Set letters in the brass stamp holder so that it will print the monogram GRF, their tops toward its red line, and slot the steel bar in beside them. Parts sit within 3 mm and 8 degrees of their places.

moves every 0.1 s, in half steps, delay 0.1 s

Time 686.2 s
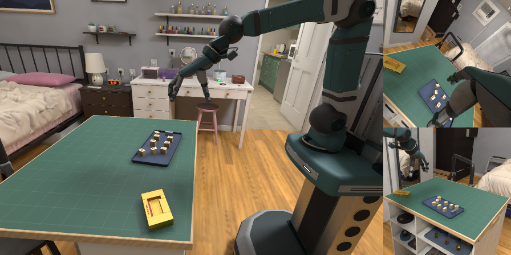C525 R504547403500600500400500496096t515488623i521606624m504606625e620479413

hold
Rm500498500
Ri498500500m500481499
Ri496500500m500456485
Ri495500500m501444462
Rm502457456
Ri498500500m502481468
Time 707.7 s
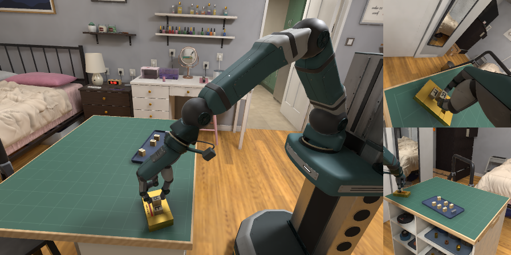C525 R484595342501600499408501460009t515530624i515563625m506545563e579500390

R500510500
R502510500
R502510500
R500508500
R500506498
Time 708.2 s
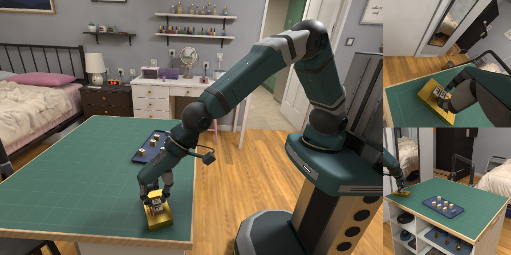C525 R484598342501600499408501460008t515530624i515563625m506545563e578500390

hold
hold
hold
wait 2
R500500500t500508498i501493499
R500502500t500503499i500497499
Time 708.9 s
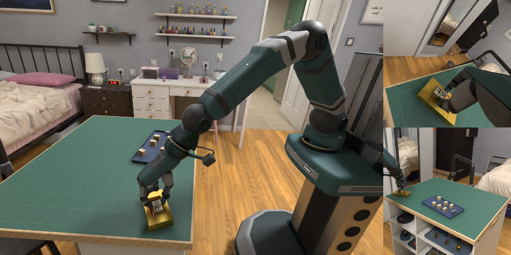C525 R484598342501600499408501460008t515530624i515563625m506545563e578501389

Rt500499500i500501500
R500498500t500497500i500502500
R500482500t500495500i500504500
R500466502498502500500t500494500i500505500m500500502
R496454518496510499500t500496500m500500504
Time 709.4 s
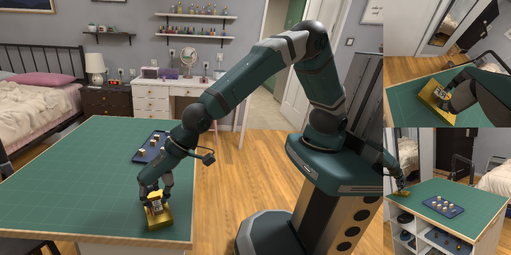C525 R484598342501600499408501460012t515528624i515565626m506545563e578500390

R488454539492518497500i500502500m500498508
R481472562486530496500m500498508
R475492577482540496500m500499504
R472502585480542495500m500500502
R474502585480542497500m500500502
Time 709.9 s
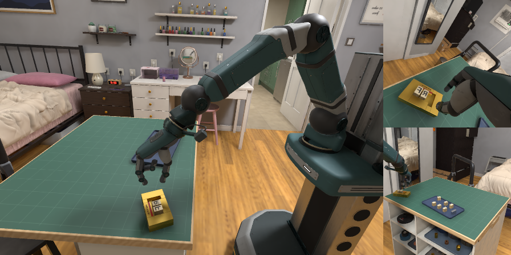C525 R481588353502599488402500481017t515524624i515569626m506543572e581496396

R476502587480542501500
R475502589477542503500m500501502
R476504587477542503500
R476506587477542505500
R478508588477540509500
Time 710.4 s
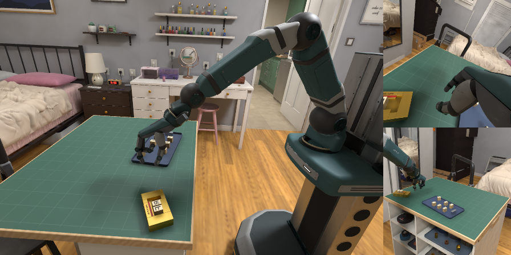C525 R474589375493594468402500522018t515524624i515569626m507543574e580495404

R478510588476540511500
R480514586476538513500
R480518582476536515500
R482518572480530515500
R485518561484524512500
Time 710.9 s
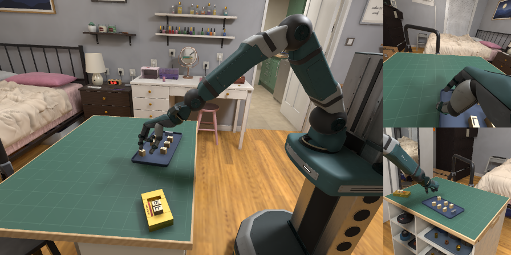C525 R467591395472585455415500553018t515524624i515569626m507544574e578496411

R492514543489516509500
R496510528493510507500
R498504514
hold
hold
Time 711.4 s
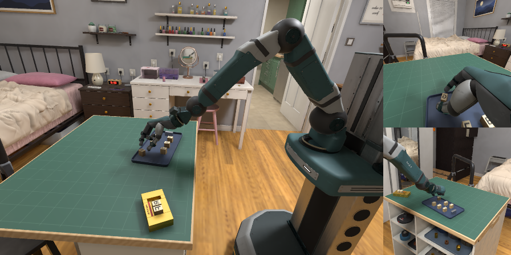C525 R464595407456575451426500567018t515524624i515569626m507544574e576498414

R500500502
hold
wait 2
R489510507498502500500
R482522514498504500500
R486528512
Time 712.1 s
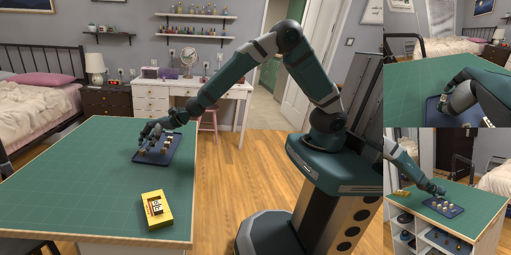C525 R462596408456575451426500568018t515524624i515569626m507544574e575499414

R495524505
R500514502
hold
hold
hold
hold
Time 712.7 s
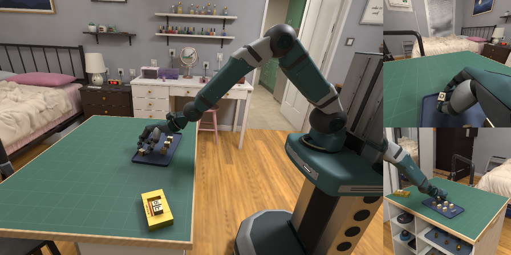C525 R461600409455575452427500568018t515524624i515569626m507544574e571502415

R500500498500500502500t500505500i500494500
R502502498
Rt500505500i500494500
Rt500505500i500494500
Ri500494500
Rt500502499i500497499
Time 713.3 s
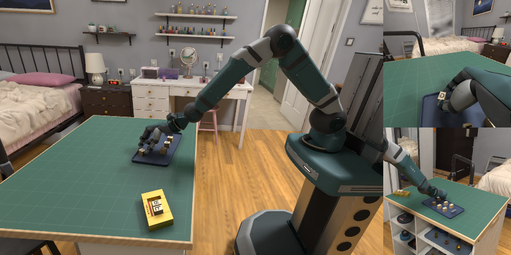C525 R461601409455575451427500568010t515529625i515564626m507544574e571502415

R503500496m500500498
R507502493502498498500m500500497
R503500492511490491500
R497498495521482483500
R494498497529474478500
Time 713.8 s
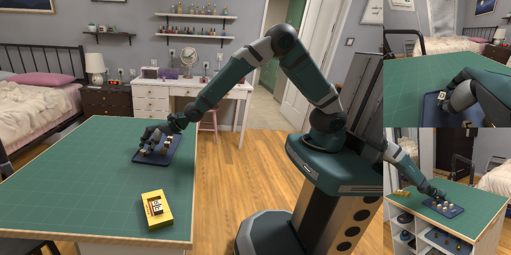C525 R462601408458578453425500566010t515528624i515563625m507544572e572502415

R492498497534466476500
R493496495540460477500
R493496495541454480500
R493498495540450486500
R495500493540448489500
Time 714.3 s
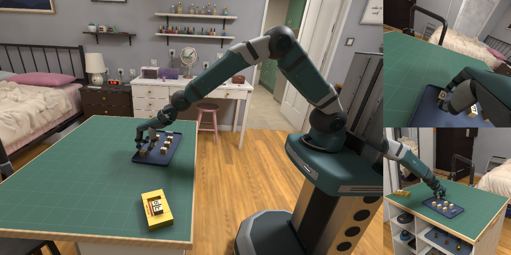C525 R462601408489596473407500536010t515528624i515562625m507544571e569504414

R497500493537450493500
R497498493533454499500
R499500492528460502500
R501502494522468501500
R500500498512482500500
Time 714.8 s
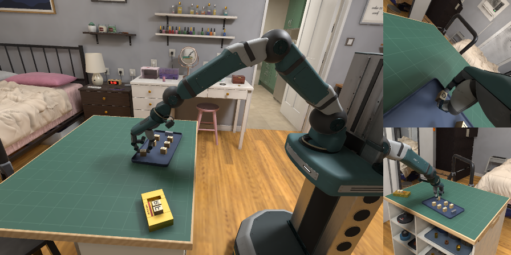C525 R461601407499600505400499492010t515528624i515562625m507544571e567506412

hold
hold
hold
hold
R500484500t501506499i501494499m500500498
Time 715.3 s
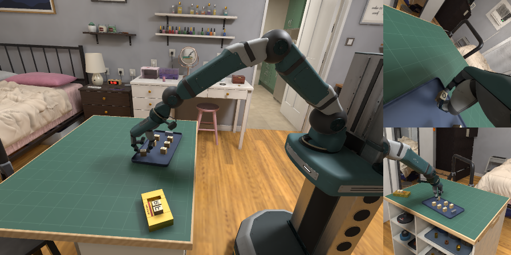C525 R461601407498599510401500484010t515528624i515562625m507544571e567506412

R500466498t501508498i501493498m500500497
R504446488i501492498m500500497
R510440471498498500500t501508499m500500497
R523460437496494499500m500500497
R534486404494492499500t501508498m500500497
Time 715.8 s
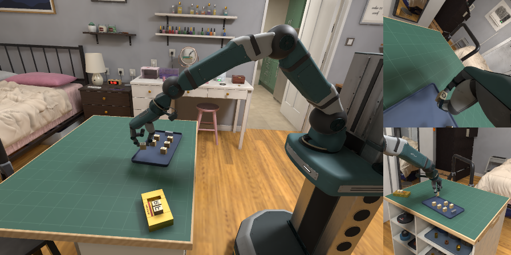C525 R462591404498600510401500483009t515529624i515562625m507544568e571502411

R538498390492490499500
R540500387492490497500m500500497
R541500385492490497500
R539502384492490497500
R538502390492490497500
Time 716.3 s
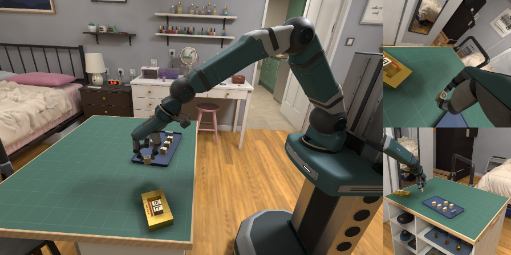C525 R472589376499600503403500474009t515529624i515562625m507544564e577498402

R537504396494490497500m500501499
R531508409496488499500
R525512425498490500500
R520512446498492500500
R513508465500494500500
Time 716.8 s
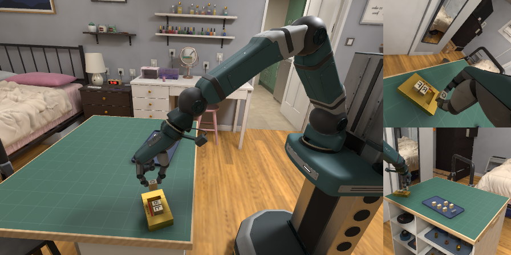C525 R481591350501600499406500465009t515529624i515562625m507545563e579498393

R506504483
R503502494
hold
hold
hold
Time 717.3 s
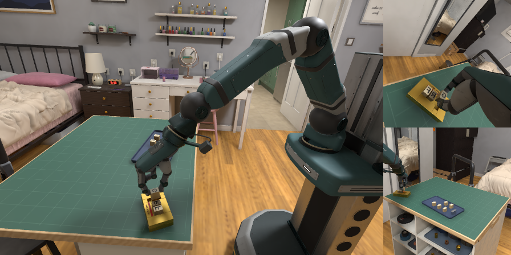C525 R483592346501600499407500462009t515529624i515562625m507545563e579499392

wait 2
R500502500
R500506502500500502500
R499510504
R499510504498500502500
R500512502
R500512500
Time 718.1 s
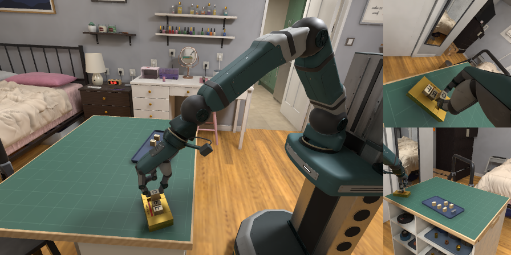C525 R482594346500600498407499462009t515529624i515562625m507545563e579499392

R498510500500500500500
R500508500
R500510500
R500510500
R500510498
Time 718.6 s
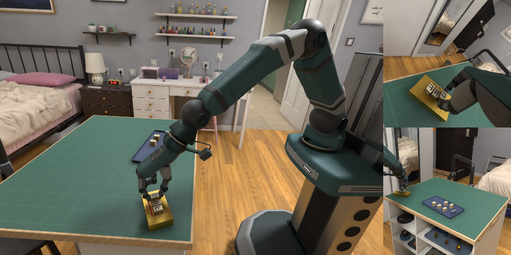C525 R482597346499600498407499462009t515529624i515562625m507545563e578500391

R502506498
R503504496
R503500494
R503500496498500500500
hold
